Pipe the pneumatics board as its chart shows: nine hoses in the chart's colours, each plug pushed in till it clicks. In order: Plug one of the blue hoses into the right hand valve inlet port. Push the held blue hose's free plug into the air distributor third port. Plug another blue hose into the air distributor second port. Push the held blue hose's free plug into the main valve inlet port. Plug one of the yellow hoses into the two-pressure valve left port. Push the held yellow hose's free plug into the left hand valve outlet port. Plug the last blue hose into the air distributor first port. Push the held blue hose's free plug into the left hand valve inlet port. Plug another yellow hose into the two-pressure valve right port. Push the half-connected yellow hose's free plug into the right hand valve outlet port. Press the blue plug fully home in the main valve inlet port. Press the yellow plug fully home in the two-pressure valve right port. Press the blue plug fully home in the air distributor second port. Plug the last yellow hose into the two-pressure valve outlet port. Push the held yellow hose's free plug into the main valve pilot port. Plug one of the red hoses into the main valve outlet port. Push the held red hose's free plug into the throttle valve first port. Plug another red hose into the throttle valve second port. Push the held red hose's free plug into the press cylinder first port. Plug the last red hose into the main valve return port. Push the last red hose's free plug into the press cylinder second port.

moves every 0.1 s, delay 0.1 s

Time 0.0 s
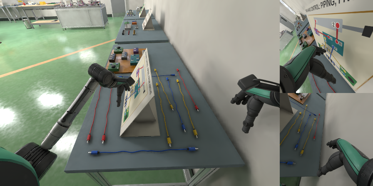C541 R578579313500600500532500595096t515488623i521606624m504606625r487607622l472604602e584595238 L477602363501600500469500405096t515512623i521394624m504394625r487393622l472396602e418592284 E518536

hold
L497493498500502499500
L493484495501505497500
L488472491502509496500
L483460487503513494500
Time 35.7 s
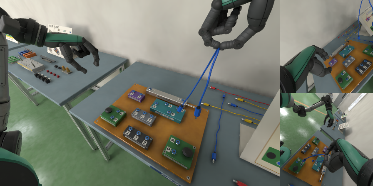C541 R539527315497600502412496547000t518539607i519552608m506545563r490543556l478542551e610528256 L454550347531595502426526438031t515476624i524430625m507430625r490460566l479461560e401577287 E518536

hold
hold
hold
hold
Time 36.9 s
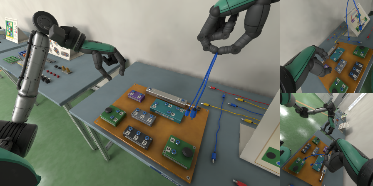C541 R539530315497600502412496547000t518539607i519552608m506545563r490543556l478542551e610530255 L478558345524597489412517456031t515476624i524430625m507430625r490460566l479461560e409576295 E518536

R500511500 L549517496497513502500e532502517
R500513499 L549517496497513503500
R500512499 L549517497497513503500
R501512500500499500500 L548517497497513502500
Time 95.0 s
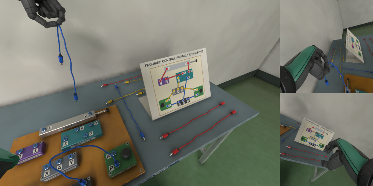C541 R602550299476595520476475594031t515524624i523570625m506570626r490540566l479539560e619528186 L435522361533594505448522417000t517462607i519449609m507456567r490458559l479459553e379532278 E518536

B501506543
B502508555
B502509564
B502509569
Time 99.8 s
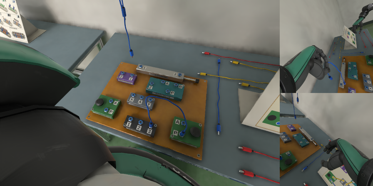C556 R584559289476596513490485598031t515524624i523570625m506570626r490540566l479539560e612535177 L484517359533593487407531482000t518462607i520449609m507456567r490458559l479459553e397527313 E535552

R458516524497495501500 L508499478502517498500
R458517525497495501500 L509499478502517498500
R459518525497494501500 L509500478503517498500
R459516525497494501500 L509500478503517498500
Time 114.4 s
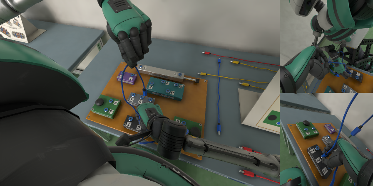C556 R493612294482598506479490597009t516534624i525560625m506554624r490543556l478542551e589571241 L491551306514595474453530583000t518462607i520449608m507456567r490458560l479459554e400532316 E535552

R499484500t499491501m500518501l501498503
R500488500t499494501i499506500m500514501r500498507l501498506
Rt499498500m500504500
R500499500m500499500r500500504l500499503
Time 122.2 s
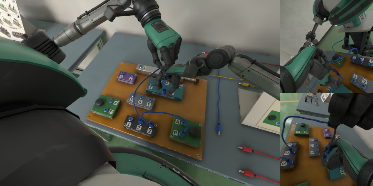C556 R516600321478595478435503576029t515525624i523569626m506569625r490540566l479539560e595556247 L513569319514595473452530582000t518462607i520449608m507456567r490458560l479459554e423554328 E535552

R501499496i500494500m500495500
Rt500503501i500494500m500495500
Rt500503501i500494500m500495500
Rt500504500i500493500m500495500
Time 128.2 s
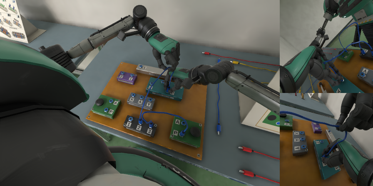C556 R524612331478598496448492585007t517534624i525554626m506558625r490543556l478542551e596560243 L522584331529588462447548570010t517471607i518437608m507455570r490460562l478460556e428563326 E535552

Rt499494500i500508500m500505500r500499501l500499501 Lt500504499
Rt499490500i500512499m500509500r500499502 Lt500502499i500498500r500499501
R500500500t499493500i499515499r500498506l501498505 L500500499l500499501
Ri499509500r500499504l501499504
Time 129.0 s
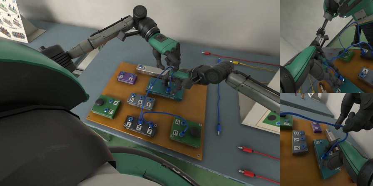C556 R524612331478598496448492585029t515525624i524569625m506569625r490541564l479538557e596560243 L522584331529588462447548570024t517480606i517426608m507456574r490460566l479461559e428563326 E535552

R499500499
Rl500501501
hold
hold
R502495501 L500498500
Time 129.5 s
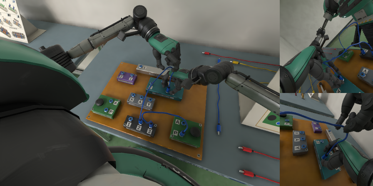C556 R524612331478598496448492585029t515525624i524569625m506569625r490540566l478539559e596560243 L522584331529588462447548570024t517480606i517426608m507456574r490460566l479461559e428563326 E535552

R507490502 L499496501
R517486501 L498492502
R528484498 L498490502
R538484494 L498486502
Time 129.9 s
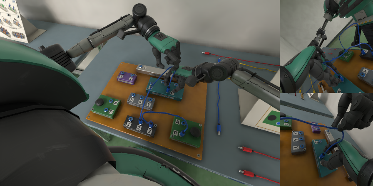C556 R528609331478598496448492585029t515525624i524569625m506569625r490540566l478539559e598558242 L522582331529588462447548570024t517480606i517426608m507456574r490460566l479461559e428563326 E535552

R543486491 L498483503
R544484491e517489478 L498481502e500491504
R540480491500500500500e515487480 L498481501
R527470491e512486485 L499479501
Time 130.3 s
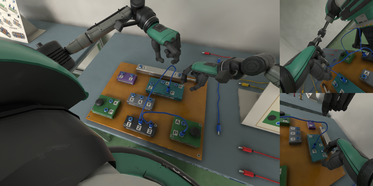C556 R545602328478598496448492585029t515525624i524569625m506569625r490540566l478539559e605555233 L521575333529588462447548570024t517480606i517426608m507456574r490460566l479461559e427560328 E535552

R515461491500500500500e510484490 L500479500
R507455492e508482494 L500481500
R504454493e506482497 L500484499
R503462494e505484497 L500488499
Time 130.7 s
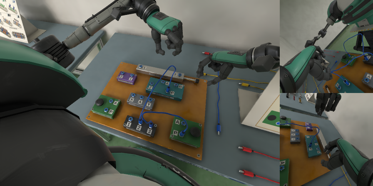C556 R554587324479598497448492585029t515525624i524569625m506569625r490540566l478539559e609548228 L521567333529588462447548570024t517480606i517426608m507456574r490460566l479461559e428557329 E535552

R502473495 L500493500
R501486497
L500499500
hold
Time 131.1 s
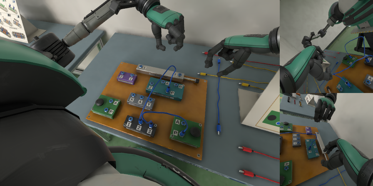C556 R555575322479598496448492585029t515525624i524569625m506569625r490540566l478539559e611543227 L521563333529588462447548570024t517480606i517426608m507456574r490460566l479461559e428557330 E535552

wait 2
Rt499496501i499505502m500496498
Rt499485502i497517503m499483486
Rt500473501i496528501m499476469
Rt501471499i494529497m500481458
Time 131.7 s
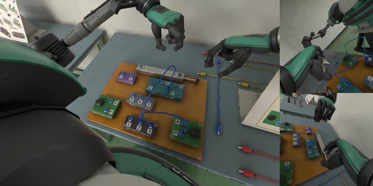C556 R555575322479598496448492585034t515520625i523576627m506562621r490540566l478539559e611543227 L521563333529588462447548570024t517480606i517426608m507456574r490460566l479461559e428557330 E535552

Rt501477497i494519496m501492466
Rm501498483
Rm500499494
Rm500500497
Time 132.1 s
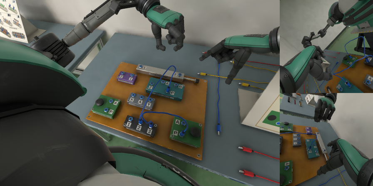C556 R555575322479598496448492585069t515490624i516604624m506543578r490540566l478539559e611543227 L521563333529588462447548570024t517480606i517426608m507456574r490460566l479461559e428557330 E535552

Ri500501500
Li500500501
Rm500500499 Lt501503506i500495508m499500508
Lt502512515i501483516m498490530
Lt501523517i503474515m499463547
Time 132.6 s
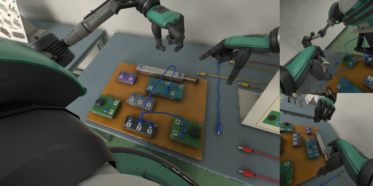C556 R555575322479598496448492585071t516488623i515605624m506543574r490540566l478539559e611543227 L521563333529588462447548570028t517482610i516422613m506457579r490460566l479461559e428557330 E535552

Lt498526510i504476507m500441540
Lt499519503i506488501m501454522
Lt498509499i505496499m501473503
Lt499504499m501488500
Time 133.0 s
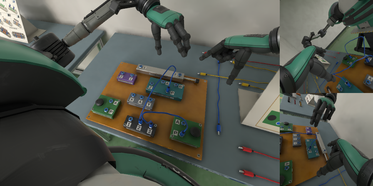C556 R555575322479598496448492585071t516488623i516605624m506543574r490540566l478539559e611543227 L521563333529588462447548570096t517510624i522395624m506402626r490460566l479461559e428557330 E535552

Lm501493499
hold
R502499499t500508501i500497501 L499499500t499493501i500501500m500503500
R510496497501503499500t499513501i499491501 L497498502500497501500t499487501i500506500m500510500
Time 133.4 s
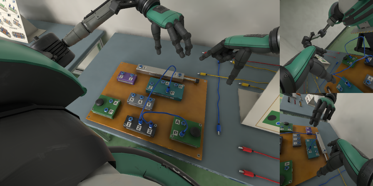C556 R555575322479598496448492585071t516488623i516605624m506543574r490540566l478539559e611543227 L521563333529588462447548570096t516512623i523399626m507394625r490460566l479461559e428556330 E535552

R521493494502508498500t500515500i500488501 L495496504500494501500t500485501i500508499m500512500
R533490490504512496500t500512495i500490500 L491494506499490502500t500488500m500511500
R542488487505515494500t500512488 L488493508499487503500t500488500i501507499m500512500
R546486486505516494500t501511484i500493491 L488492509499485504500t500487500i500511500m500512500
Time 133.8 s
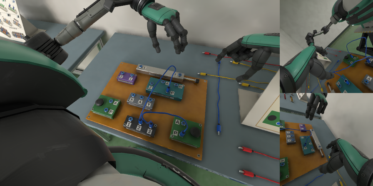C556 R567572319483599503460490591046t516506622i515591626m506543574r490540566l478539559e613541220 L518561335531588464438547563072t515495624i523408625m506407625r490460566l479461559e424555328 E535552

R546486486505516494500t501509487i500489484 L488492510498485504500t500486500i500513500m500512500
R546487486504516494500t501511493i501489483 L487492510498485503500t500489500i500512500m500512500
R547487487504516494500t500510497i501491489e502490471 L487492510499485503500t500492500i500512500m500512500
R547487487505516494500t501511499i501490496e501490471 L487492510499485504500t500500499i500501500m500502500
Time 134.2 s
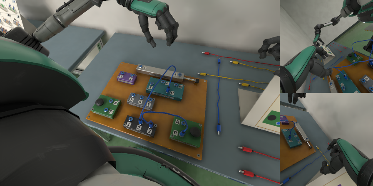C556 R588566314494599513483486597026t517520607i516577609m506543574r490540566l478539559e616538205 L512558340534589470423545546042t515480625i524423625m506423626r490460566l479461559e414549325 E535552

R546488486505516494500t501508500i501489500e500492472 L488492510499485504500t500495499i500503500m500503499r500500498l500500499
R546488486504516494500i502489500 L488493509499486503500t500498500i500504500m500503500r501500500l500500501
R546487487504516493500t500503500i500495500 L488491510499486503500t500499500i500503500m500503500l501500500
R546487488505517493500t500501500i500499500 L488492510499485504500t500495499i500504499m500505499r500500499l500500499
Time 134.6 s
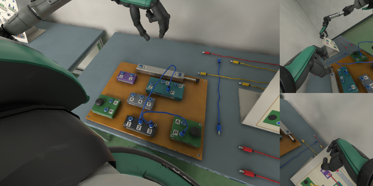C556 R609560308507598520505479598010t518529607i518565608m506543574r490540566l478539559e616534193 L507555345535591476413541527033t515476624i524428625m506428625r490460565l479461559e404540320 E535552

R545487487505517494500t499497499i500497499m500500499 L488492510498485504500t500501500i500501500m500501500r499500500l501500500
R546488487505516494500t500497500i500498500m500501500 L487492510499485503500t500496500i500503500m500502500r500500499l500500499
R546488487504516494500t500500499i500499500 L488492510499485503500t500502501i500500501m500499501r500500501l500500501
R546488487504517494500t501504499i501497499m500500499r500500499l501500499 L488493510499485504500t500498500i500501500m500502500
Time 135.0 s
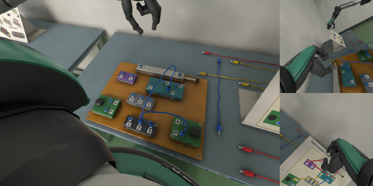C556 R629554303522595524527470592011t517528606i518563607m506544574r490540566l478539559e615533186 L501551350535592483407536505029t515474624i524431625m506430625r490460565l479461559e397528313 E535552

R546488488505517493500t500502500i500499500m500500501r500500501l501500500 L488492510499485504500t500502500i500499500m500499500
R546488488505516493500t500501500i500498500r500500501 L488491510499485503500
R546488488505516494500t500504499i500496499m500500499r500501498l500500499e499497497 L488492510499485503500m500499500
R546488488505517494500t500501500i500499500m500500501r500501500l500500501 L488493510499485504500e496482486
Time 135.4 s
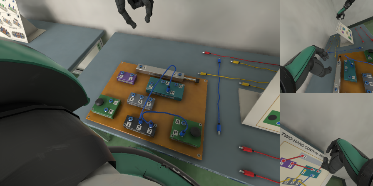C556 R650549298536590524545461580007t517531606i518562607m506543574r490540566l479539559e614533183 L496548354533594488407531482031t515476624i524430625m506430625r490460566l479461560e393516306 E535552

R544488489504516494500i500502501 L489493509499487504500e497485488
R535493491503513495500t500499501m500500501r500500501l500500501 L492495507499490503500
R524493494503509496500 L495495506499493502500
R511498497 L497498503
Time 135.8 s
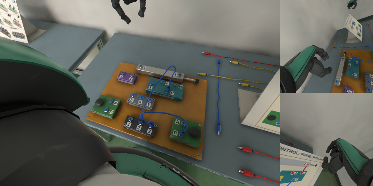C556 R668545293548586520557452566006t517532606i518562608m506543574r490541566l479539560e614533184 L492546358530595492410526465031t515476624i524430625m506430625r490460566l479461560e392509301 E535552

R503498500500501499500 L499499500500499500500
R500499500
hold
B500501501
B500508508
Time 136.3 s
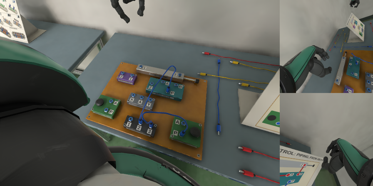C556 R670544293549585520558451565006t517532606i518563608m506543574r490541566l479539560e615533185 L492546359530595493410526464031t515476624i524430625m506430625r490460566l479461560e392508300 E535552

B500519519
B499531530
B498541539
B498547545
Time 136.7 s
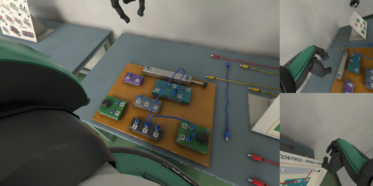C556 R670545293549585520558451565006t517532606i518563608m506543574r490541566l479539560e613533186 L491545359529595493410525464031t515476624i524430625m506430625r490460566l479461560e390508301 E535552

B498549547
L500499499 B498548545
B498542540
B498533532
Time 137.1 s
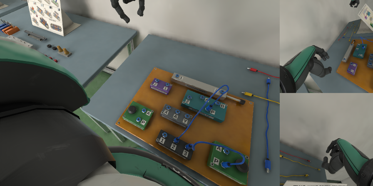C556 R670544293549585519558451565006t517532606i518563608m506543574r490541566l479539560e615533184 L492546359530595493410526464031t515476624i524430625m506430625r490460566l479461560e392508299 E535552

B499522522
B500510510
hold
hold
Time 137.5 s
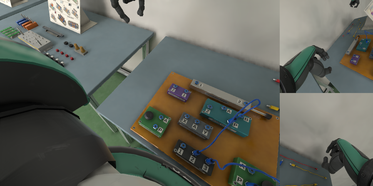C556 R670544293550585519558451565006t517532606i518563608m506543574r490541566l479539560e616533184 L492546359531595493411526464031t515476624i524430625m506430625r490460566l479461560e393508299 E535552

hold
hold
hold
hold
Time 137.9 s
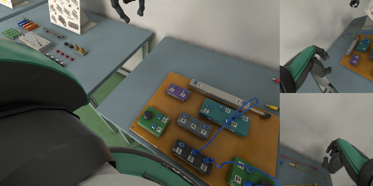C556 R670544293549585520558451565006t517532606i518563608m506543574r490541566l479539560e614533185 L492546359530595493410525464031t515476624i524430625m506430625r490460566l479461560e392508300 E535552

hold
hold
R500500500
R499501500
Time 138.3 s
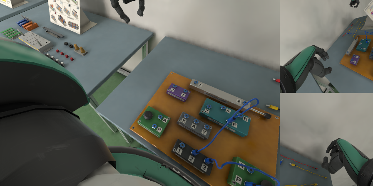C556 R670544293549585520558451565006t517532606i518563608m506543574r490541566l479539560e614533185 L492546359530595493410525464031t515476624i524430625m506430625r490460566l479461560e392508300 E535552

R499509501498500501500
R500520501496501503500
R500534502495502506500
R500545503493502508500
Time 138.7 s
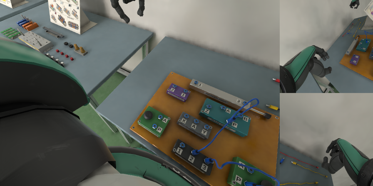C556 R670549293548586517559454566006t517532606i518563608m506543574r490541566l479539560e615534186 L492546359530595493410526464031t515476624i524430625m506430625r490460566l479461560e392508300 E535552

R500549504492502508500
R500548503492502508500
R499548503492502508500
R500549503492502508500e501508516
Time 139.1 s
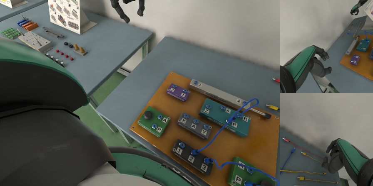C556 R669570294537593506566469568006t517532606i518563608m506543574r490541566l479539560e615538191 L492546359530595493410525464031t515476624i524430625m506430625r490460566l479461560e392508300 E535552

R500550503492502508500
R500548503492502508500
R500549503492502508500
R500547503493502508500
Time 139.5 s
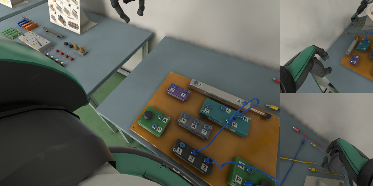C556 R669591295525597493571487569006t517532606i518563608m506543574r490541566l479539560e615542199 L492546359530595493410525464031t515476624i524430625m506430625r490460566l479461560e392508300 E535552

R500538503494501506500
R500526502496501504500
R500512501
hold
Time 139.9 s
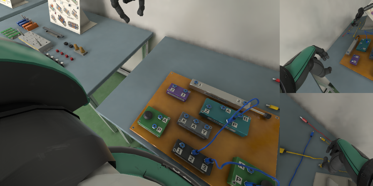C556 R668608295515597483573500568006t517532606i518563608m506543574r490541566l479539560e614547207 L492546359530595493410525464031t515476624i524430625m506430625r490460566l479461560e392508300 E535552

R499499499500500500500
hold
R500502500
R501512500
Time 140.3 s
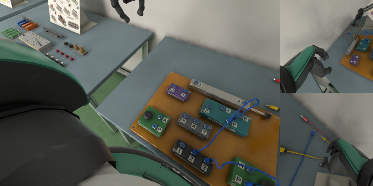C556 R668609295515597483573501568006t517532606i518563608m506543574r490541566l479539560e614548207 L492546359530595493410525464031t515476624i524430625m506430625r490460566l479461560e392508300 E535552

R501524499e498505504
R502534498e497509507
R503539498e495513509
R502535498e495513508
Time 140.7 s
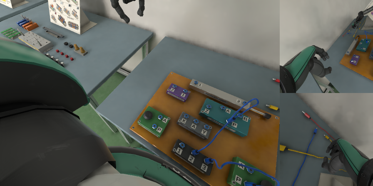C556 R669619295515597483573501568006t517532606i518563608m506543574r490541566l479539560e613550209 L492546359530595493410526464031t515476624i524430625m506430625r490460566l479461560e392508300 E535552

R501524499
R500515499500500499500
R500509500
R500505500
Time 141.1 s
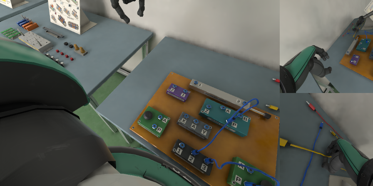C556 R669631295515597483573501568006t517532606i518563608m506543574r490541566l479539560e611555212 L492546359530595493410525464031t515476624i524430625m506430625r490460566l479461560e392508300 E535552

hold
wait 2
R499503499t500501500i499499501
R499502499t500505500i500496501
hold
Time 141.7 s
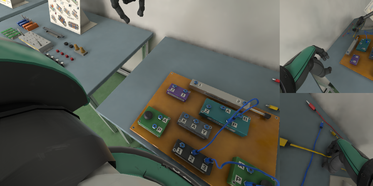C556 R669631295515597483573500568005t517532606i518562607m506543574r490541566l479539560e612555212 L492546359530595493410526464031t515476624i524430625m506430625r490460566l479461560e392508300 E535552

Ri500496501
Ri500496501
Rt500501500i500496501
Rt500501500i500496500
